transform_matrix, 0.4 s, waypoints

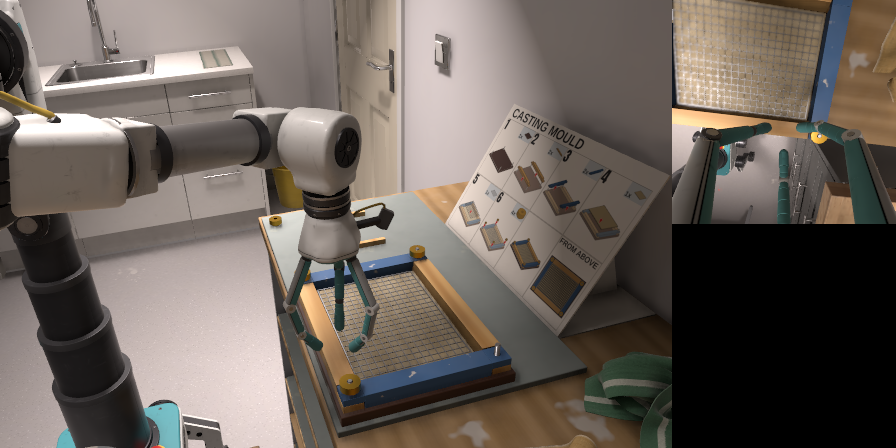R 456 -439 948, 0 0 -100, -39 -92 0, 44, tips 0 -28 200, 24 14 200, -24 14 200. Base. Camera 315 -1049 1459, 21 86 -47, 96 -27 -6
matrix: 0.923 -0.386 0.002 0.456 -0.386 -0.923 -0.003 -0.439 0.003 0.003 -1.000 0.948; gripper: 0.044; thumb: 0.000 -0.028 0.200; index: 0.024 0.014 0.200; middle: -0.024 0.014 0.200
base: 0.000 0.000 0.000

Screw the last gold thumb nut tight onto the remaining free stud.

matrix: 0.818 0.576 -0.002 0.455 0.576 -0.818 -0.005 -0.298 -0.005 0.003 -1.000 0.954; index: 0.025 0.014 0.200; middle: -0.025 0.014 0.200
